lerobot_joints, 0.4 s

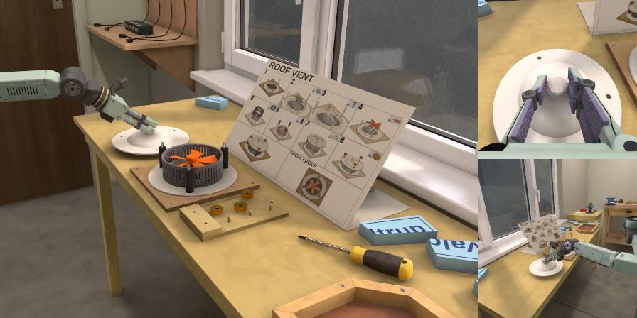R joints -102 89 89 121 105 39 -18, 732 257 69, 80 -9 -60, -12 -99 0, 32. Torso joints 581. Base. Camera 264 -1075 568, 47 79 -40, 86 -50 1
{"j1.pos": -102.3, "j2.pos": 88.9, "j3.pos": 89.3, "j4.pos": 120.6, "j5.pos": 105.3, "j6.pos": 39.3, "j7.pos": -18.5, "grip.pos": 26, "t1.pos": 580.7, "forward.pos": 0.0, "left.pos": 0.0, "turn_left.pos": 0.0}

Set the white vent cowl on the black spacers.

{"j1.pos": -102.3, "j2.pos": 89.3, "j3.pos": 88.8, "j4.pos": 120.6, "j5.pos": 104.7, "j6.pos": 39.5, "j7.pos": -18.4, "grip.pos": 13, "t1.pos": 580.8, "forward.pos": 0.0, "left.pos": -0.1, "turn_left.pos": 0.0}
